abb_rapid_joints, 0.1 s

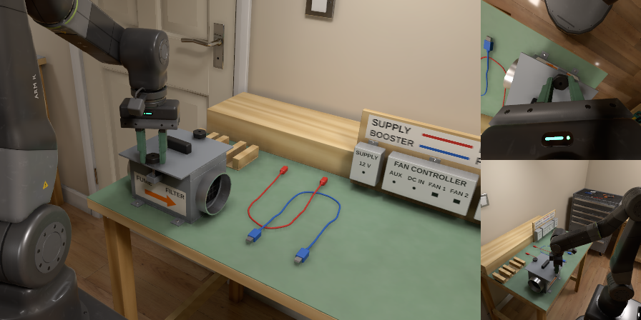R joints -21 15 107 0 59 167, 404 62 142, 0 0 -100, -56 83 0, 29. Torso joints 387. Base. Camera -202 -552 588, 74 48 -47, 56 -82 4
MoveAbsJ [-21.0,14.7,106.6,-0.2,58.7,167.0], vmax, fine, tool0;
g_MoveTo 29.0;
Set_torso [386.7];
Set_base [0.0,0.0,0.0];

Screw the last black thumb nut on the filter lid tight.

MoveAbsJ [-20.9,14.7,106.5,-0.2,58.8,166.7], vmax, fine, tool0;
g_MoveTo 39.0;
